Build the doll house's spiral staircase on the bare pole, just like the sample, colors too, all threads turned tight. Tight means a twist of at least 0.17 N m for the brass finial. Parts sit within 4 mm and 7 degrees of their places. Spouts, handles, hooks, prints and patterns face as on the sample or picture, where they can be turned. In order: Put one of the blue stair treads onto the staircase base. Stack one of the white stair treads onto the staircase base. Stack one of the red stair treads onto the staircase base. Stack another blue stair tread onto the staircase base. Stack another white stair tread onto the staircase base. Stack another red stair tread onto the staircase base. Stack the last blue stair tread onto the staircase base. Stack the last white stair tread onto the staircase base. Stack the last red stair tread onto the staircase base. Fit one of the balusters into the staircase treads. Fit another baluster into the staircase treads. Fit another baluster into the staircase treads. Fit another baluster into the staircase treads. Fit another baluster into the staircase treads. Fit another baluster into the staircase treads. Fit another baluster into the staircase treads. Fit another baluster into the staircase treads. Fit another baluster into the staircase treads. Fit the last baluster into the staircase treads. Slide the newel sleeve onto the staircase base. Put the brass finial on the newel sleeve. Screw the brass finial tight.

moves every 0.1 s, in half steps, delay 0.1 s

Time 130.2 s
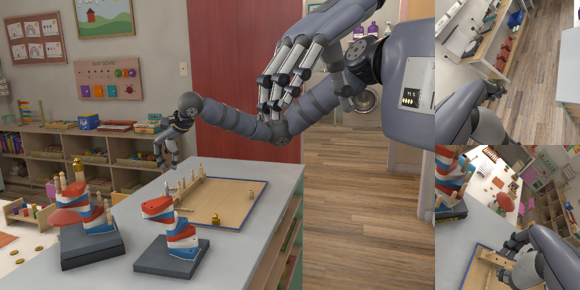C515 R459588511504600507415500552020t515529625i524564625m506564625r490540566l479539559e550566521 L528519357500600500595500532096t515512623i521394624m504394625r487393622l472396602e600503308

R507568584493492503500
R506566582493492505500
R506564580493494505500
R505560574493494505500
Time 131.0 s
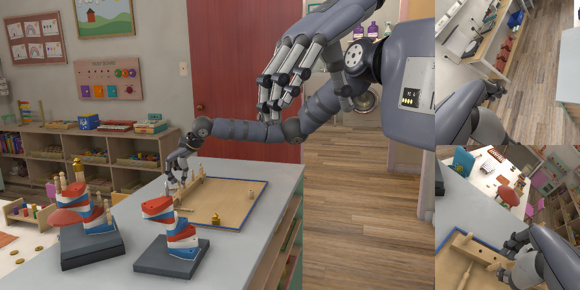C515 R461610537500600500410500545020t515529625i524564625m506564625r490540566l479539559e564569534 L528519357500600500595500532096t515512623i521394624m504394625r487393622l472396602e600503308

hold
hold
Re499494507
Re499478524
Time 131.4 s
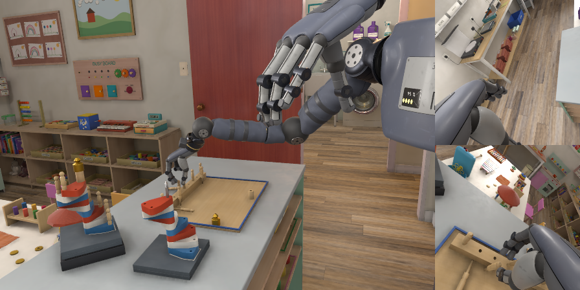C515 R461609537500600500411499545020t515529625i524564625m506564625r490540566l479539559e564569534 L528519357500600500595500532096t515512623i521394624m504394625r487393622l472396602e600503308

Re497462540
Re495452545
Re492450543
Re490448539
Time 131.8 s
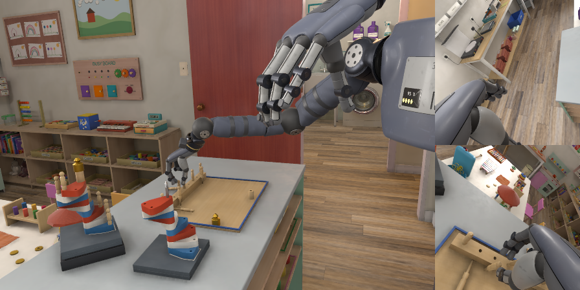C515 R461609537500600501411499545020t515529625i524564625m506564625r490540566l479539559e563559543 L528519357500600500595500532096t515512623i521394624m504394625r487393622l472396602e600503308

Re490448533
R500498500497500499500e489450526
Re488452523
R500500500e486454519
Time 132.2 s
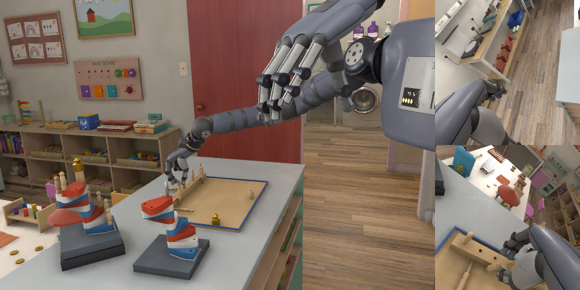C515 R461609537500600500411500545020t515529625i524564625m506564625r490540566l479539559e561551548 L528519357500600500595500532096t515512623i521394624m504394625r487393622l472396602e600502308

Re489456515
Re488458512
Re489462509
Re488464507
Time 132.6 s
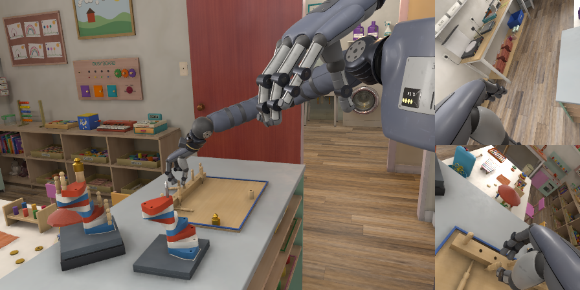C515 R461609537500600500411500545020t515529625i524564625m506564625r490540566l479539559e558542551 L528519357500600500595500532096t515512623i521394624m504394625r487393622l472396602e600502308

R502500499e489468505
Re488468503
Re487470501
Re487472501
